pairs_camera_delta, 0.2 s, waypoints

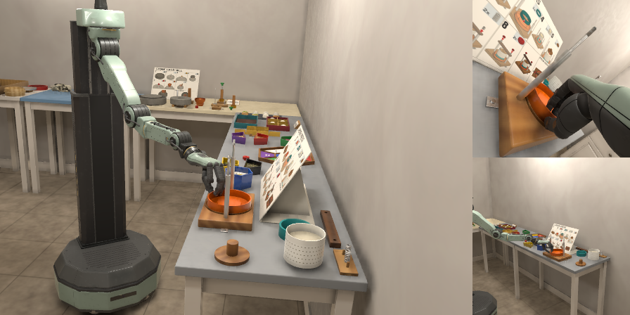R -76 126 1551, 18 97 -16, 70 -25 -67, 8, tips 17 41 146, 28 68 149, 7 69 149, -14 52 67. Base. Camera 632, 5 -96 -29

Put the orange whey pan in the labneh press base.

position x=+0 y=-16 z=-5 rotation rx=+0.1 ry=+0.0 rz=+0.1 grip=+5 thumb thumb_x=+1 thumb_y=-6 thumb_z=+2 index index_x=+0 index_y=+0 index_z=+0 middle middle_x=+0 middle_y=+0 middle_z=+0 ring ring_x=+0 ring_y=+0 ring_z=+0 | base forward=+0 left=+0 turn_left=+0.0
